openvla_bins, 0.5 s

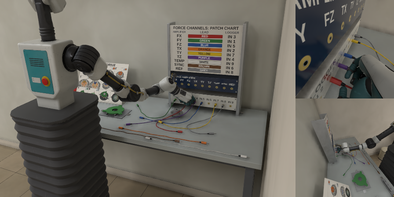R 261 34 1747, 21 64 73, 93 10 -36, 9, tips 18 30 106, 18 65 108, 6 43 74, -10 40 66, -21 39 59. Base. Camera 736, -5 -93 -36

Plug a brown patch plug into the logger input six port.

125 119 95 128 133 130 26 128 128 128 128 128 128 128 128 128 128 128 128 128 128 128 128 128 128
